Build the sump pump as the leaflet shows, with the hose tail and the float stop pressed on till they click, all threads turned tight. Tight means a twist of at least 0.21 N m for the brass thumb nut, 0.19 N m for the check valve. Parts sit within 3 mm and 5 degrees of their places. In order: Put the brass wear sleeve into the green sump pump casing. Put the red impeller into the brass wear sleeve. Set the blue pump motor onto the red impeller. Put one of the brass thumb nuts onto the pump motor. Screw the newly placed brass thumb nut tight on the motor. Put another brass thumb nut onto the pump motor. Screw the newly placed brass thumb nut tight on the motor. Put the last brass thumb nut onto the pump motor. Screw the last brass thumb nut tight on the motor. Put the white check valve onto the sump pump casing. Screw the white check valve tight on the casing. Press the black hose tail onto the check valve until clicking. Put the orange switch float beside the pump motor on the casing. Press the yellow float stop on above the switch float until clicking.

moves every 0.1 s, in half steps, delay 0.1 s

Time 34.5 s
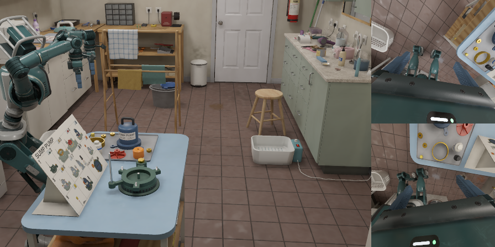C523 R363646730501600500531500405110e308611683 L359654818499600500531500405110e309611871

hold
B501501499
B503502498
B506504496
B509506493
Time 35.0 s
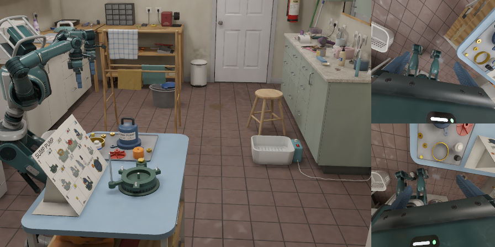C523 R364646730501600500531500405110e308611683 L360653818499600500531500405110e309611872

B512508490
B515510488
B518512486
B521514484
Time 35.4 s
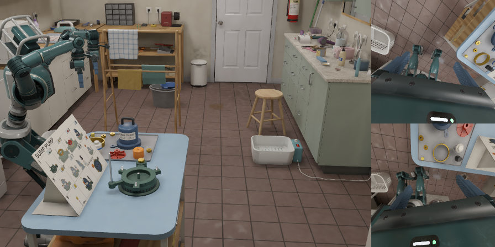C523 R366646732501600500528500404110e309611687 L365653820499600500527500404110e315611875

B524516482
B527518480
B529519478
B531521476
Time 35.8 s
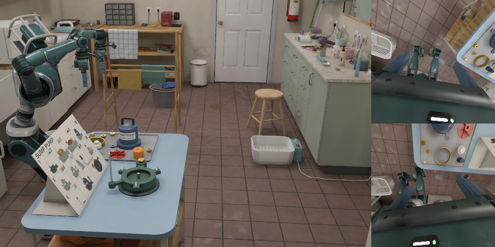C523 R371646737501600500522500402110e311612694 L375654825499600500522500402110e328611882

B534523473
B537524472
B539525470
B542527468
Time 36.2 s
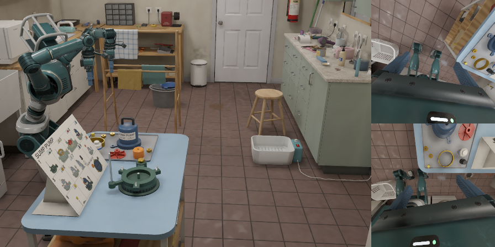C523 R378646742501600500514500401110e314612704 L389653829499600500514500401110e346611890

B544528466
B546529465
B547530464
B550532463
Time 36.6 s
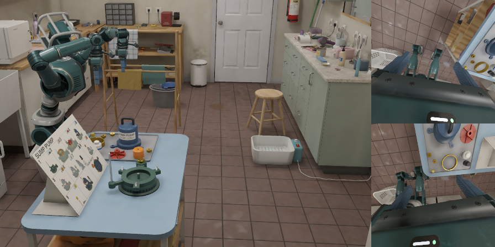C523 R387646748501600500503500400110e320612717 L408654833499600500503500400110e371611898

B552533461
B552534460
B553534459
B555535458
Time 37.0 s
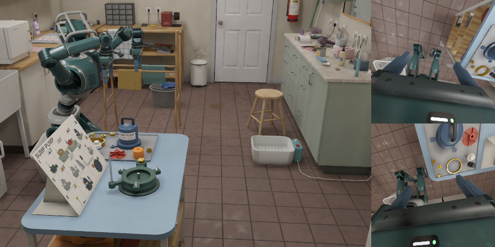C523 R399646753501600500491500400110e328612731 L429654836499600500491500400110e400611904

B557536457
B558536457
B558537456
B558537455
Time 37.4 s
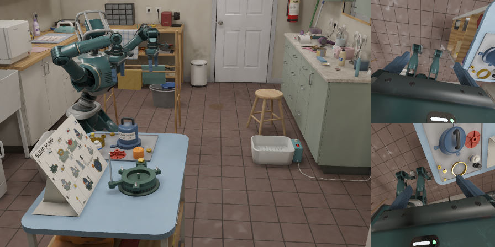C523 R412646758501600500478500402110e339612744 L454654835499600500478500403110e433611907

B559537455
B559537456
B560538455
B560538454
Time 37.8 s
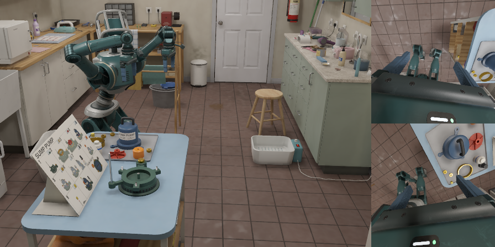C523 R426646760501600500465500406110e352612757 L478653831499600500464500407110e468611905

B559537455
B558537456
B558537456
B557536457
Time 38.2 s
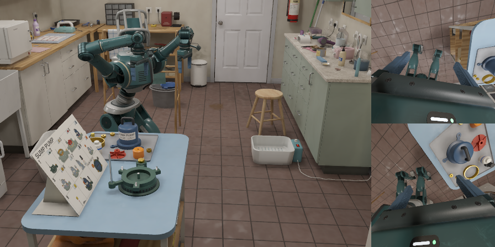C523 R441646761501600500452500412110e367612768 L502654824499600500452500412110e502611899

B557536457
B555535458
B554534458
B553534459
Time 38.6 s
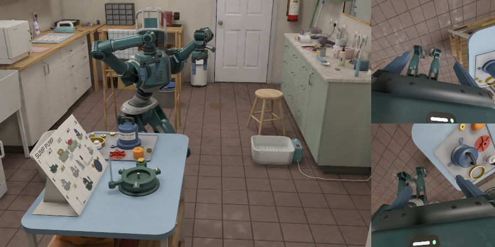C523 R455646760501600500441500419110e382612777 L524654814499600500441500420110e534611888

B552533461
B550532462
B549531463
B547530464
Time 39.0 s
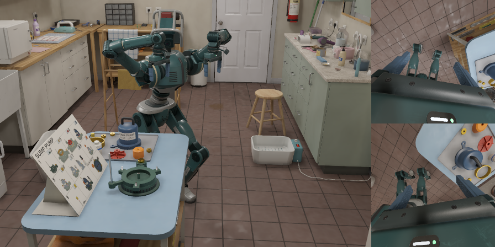C523 R467646757501600499431500427110e397612782 L542654802500600500431500427110e562611874

B544529467
B542527468
B540526469
B537524471
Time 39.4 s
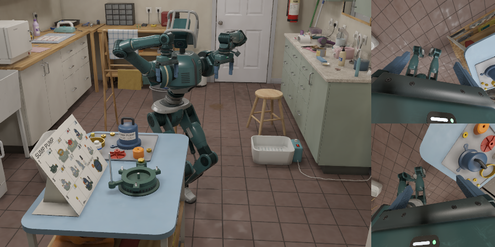C523 R477646753501600499424500435110e411612786 L557654791500600500424500435110e584611860

B535523473
B533522475
B530520477
B527518479
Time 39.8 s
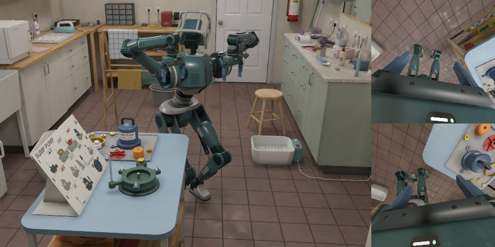C523 R485646750501600499419500441110e422612788 L567654781500600501419500441110e601611847

B524516481
B522515483
B519513486
B516511488
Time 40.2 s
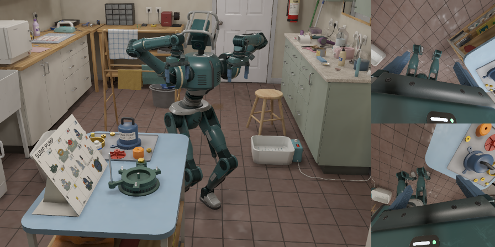C523 R490646747501600499416500446110e430612789 L574654773500600501416500446110e612611837

B513509490
B510507492
B507505494
B504503497
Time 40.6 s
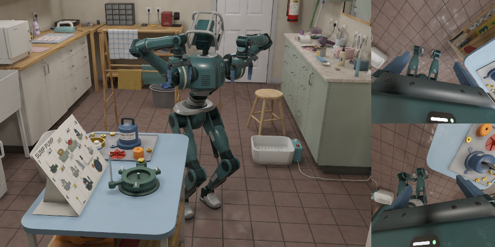C523 R493646745500600499414500448110e434611789 L578654769500600501414500448110e618611831

hold
hold
hold
B502501498
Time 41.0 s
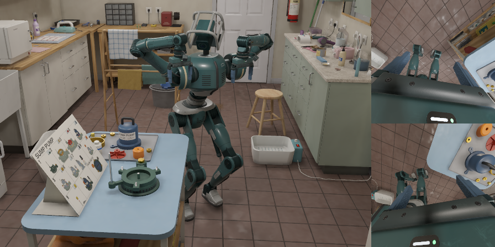C523 R493646745501600499414500448110e435611789 L578654769500600501414500449110e619611830

B506502494
B512504490
B518505485
B524506479
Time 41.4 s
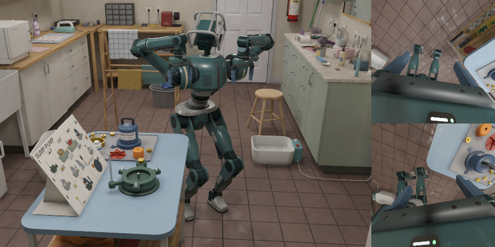C523 R493646744501600499413500450110e436611789 L579653765500600500413500451110e621611827

B529508474
B533509471
B538510466
B543511462
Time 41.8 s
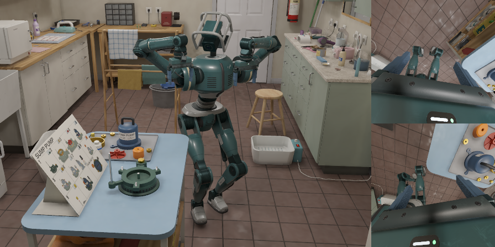C523 R494646737500600499409500458110e440612787 L581653752500600500409500458110e627611811

B548513458
B552514455
B555514451
B558514448
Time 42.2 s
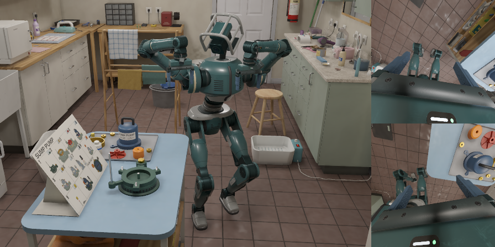C523 R494646727500600499405500470110e446612784 L582653730500600501404500470110e635611784

B562515446
B564516444
B566516441
B567516440
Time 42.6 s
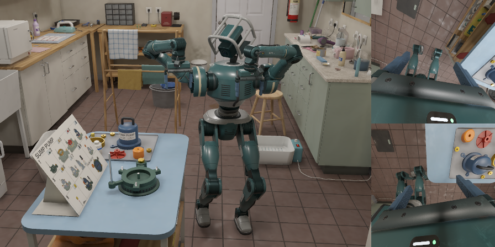C523 R491646714500600499401500487110e454612778 L578654702500600501401500487110e640611747

B570517439
B571517438
B571517438
B570517438
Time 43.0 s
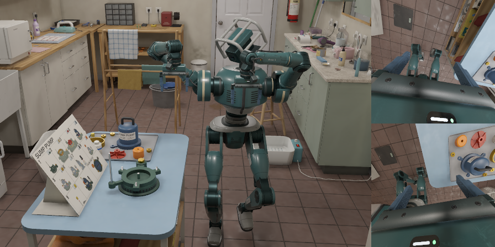C523 R486646700500600499400500506110e461612771 L569654672500600501400500506110e638611705

B570517438
B568516440
B567516441
B565516443
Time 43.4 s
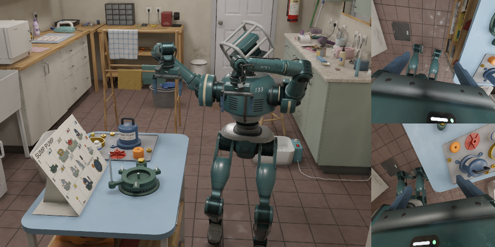C523 R478646688500600499403500525110e467612762 L554654645500600501403500525110e628611664

B563515444
B559514448
B556514450
B553514453
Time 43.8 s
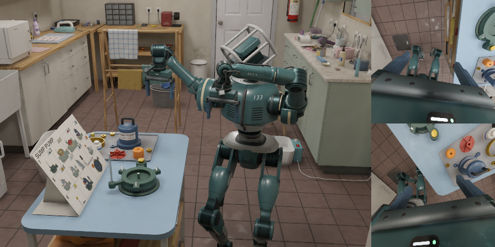C523 R469646679500600499409500540110e471612753 L537654623500600501409500541110e612611629

B549513457
B544512461
B540511464
B536509468
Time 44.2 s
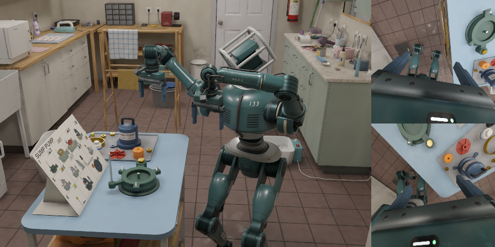C523 R462646673500600499414500551110e472612745 L523654610500600501414500551110e596611603

B530508473
B524507478
B519506483
B514504488
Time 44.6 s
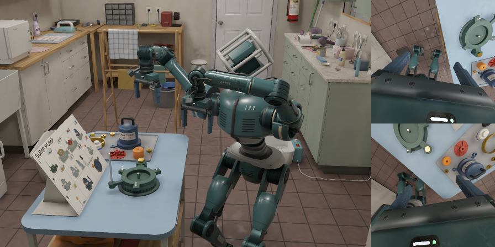C523 R456646670500600499419500558110e473612741 L512654602501600501419500558110e584611589

B509502493
hold
hold
hold
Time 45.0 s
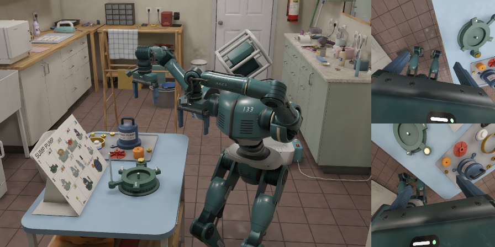C523 R454646669500600499420500560110e473611739 L508654599500600501420500560110e580611584

hold
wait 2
R499500502500502500500
R497502508500506500500
R494504513498514499500
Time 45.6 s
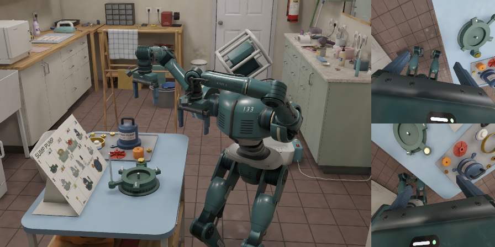C523 R454646669500600499420500560110e473611739 L508654599500600501420500560110e580611584

R489506519497520501500
R488508525497526501500
R487512530497532498500
R486516534497538498500e507520529
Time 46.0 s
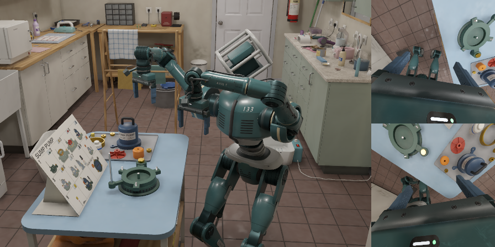C523 R452647673500600498430501572110e473615743 L508654599500600501420500560110e580611584

R485520536498542496500
R487524537496544495500
R487530537496548495500
R488534535497552493500e500544532
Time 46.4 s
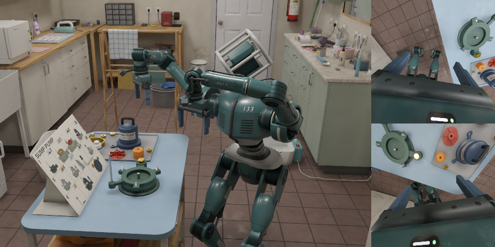C523 R449652681502600494456506590110e474621750 L508654599500600501420500560110e580611584

R490538532497554491500e497550529
R492542526498552489500e495552525
R495546521499552487500e491554520
R499550512500552486500e489556517
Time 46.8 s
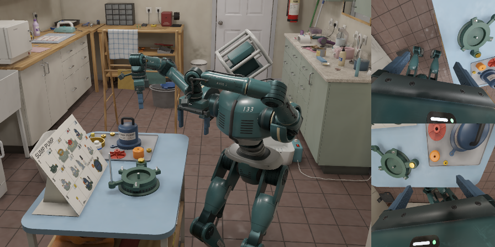C523 R447659687505599490491510599110e474631757 L508654599500600501420500560110e580611584

R501550503502552487500e484556509
R503548495503550488500e482556505
R506546487505546489500e478554497
R510546482505544489500e477552491
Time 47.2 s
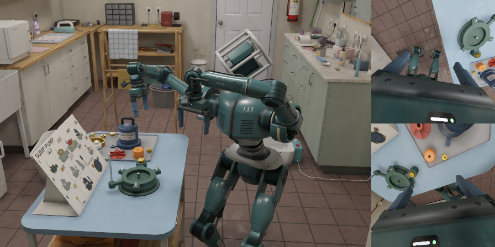C523 R447671689512598487535508593110e471644759 L508653599500600501420500560110e580611584

R510540478507542490500e476544486
R512534472510540492500e472538481
R511530469511538495500e471530475
R512526467511536498500e471526475
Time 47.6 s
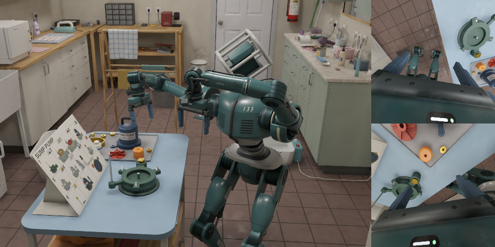C523 R449680684515598488563500577110e465654756 L508653599500600501420500560110e580611584

R512522467510534500500e474518475
R511516469509532501500e476512474
R511512473509530504500e476508474
R510510475510528507500
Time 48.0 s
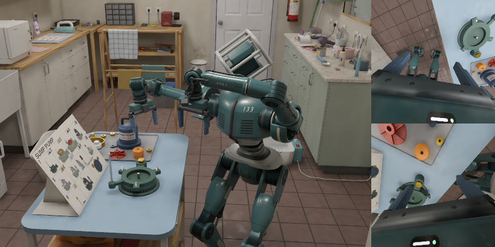C523 R452685677513599492581494558110e460658750 L508654599500600501420500560110e580611584

R509508477509526508500
R506504480507522507500
R506502485505520506500e487496479
R505502486504518508500e492488487 Le501498498
